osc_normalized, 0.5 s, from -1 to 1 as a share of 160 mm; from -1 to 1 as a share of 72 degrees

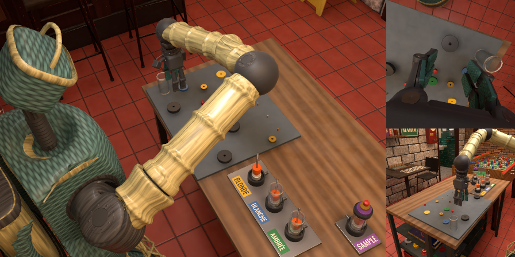R 600 243 993, -1 -1 -100, 24 97 -1, 61. Base. Camera -52 -791 2124, 37 54 -76, 77 -63 -7

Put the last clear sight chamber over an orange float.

[0.050, 0.579, -0.108, 0.000, 0.000, 0.000, -0.08, 0.000, 0.000, 0.000]
